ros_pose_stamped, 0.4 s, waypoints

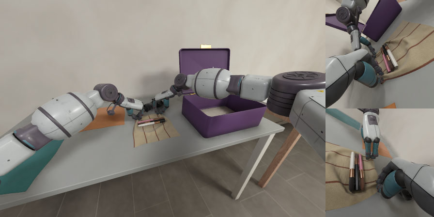R 947 -200 821, 6 8 -100, 50 86 10, 0, tips 23 52 149, 30 71 152, 6 75 152. L 918 -43 823, 36 -5 -93, -11 99 -9, 0, tips 21 -52 152, 30 -69 155, 6 -64 153. Base. Head -16 28. Camera 278 -25 1213, 85 -24 -47, -28 -96 0
right_pose: {position: {x: 0.9470, y: -0.1999, z: 0.8214}, orientation: {x: 0.262, y: 0.964, z: 0.047, w: 0.017}}
right_gripper: {position: 0.0002}
right_thumb: {thumb_x: 0.0228, thumb_y: 0.0524, thumb_z: 0.1486}
right_index: {index_x: 0.0299, index_y: 0.0707, index_z: 0.1519}
right_middle: {middle_x: 0.0060, middle_y: 0.0752, middle_z: 0.1523}
left_pose: {position: {x: 0.9180, y: -0.0429, z: 0.8234}, orientation: {x: -0.065, y: 0.981, z: -0.036, w: 0.181}}
left_gripper: {position: 0.0000}
left_thumb: {thumb_x: 0.0213, thumb_y: -0.0520, thumb_z: 0.1520}
left_index: {index_x: 0.0303, index_y: -0.0688, index_z: 0.1554}
left_middle: {middle_x: 0.0061, middle_y: -0.0645, middle_z: 0.1529}
base: {forward: 0.0000, left: 0.0000, turn_left: 0.000}
head: {pan: -0.281, tilt: 0.485}

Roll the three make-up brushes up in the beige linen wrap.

right_pose: {position: {x: 0.9472, y: -0.1999, z: 0.8213}, orientation: {x: 0.262, y: 0.964, z: 0.047, w: 0.017}}
right_gripper: {position: 0.0048}
right_thumb: {thumb_x: 0.0217, thumb_y: 0.0474, thumb_z: 0.1509}
right_index: {index_x: 0.0300, index_y: 0.0718, index_z: 0.1531}
right_middle: {middle_x: 0.0060, middle_y: 0.0749, middle_z: 0.1532}
left_pose: {position: {x: 0.9181, y: -0.0427, z: 0.8223}, orientation: {x: -0.065, y: 0.981, z: -0.035, w: 0.181}}
left_gripper: {position: 0.0006}
left_thumb: {thumb_x: 0.0233, thumb_y: -0.0660, thumb_z: 0.1470}
left_index: {index_x: 0.0292, index_y: -0.0558, index_z: 0.1503}
left_middle: {middle_x: 0.0061, middle_y: -0.0624, middle_z: 0.1519}
base: {forward: 0.0000, left: 0.0001, turn_left: 0.000}
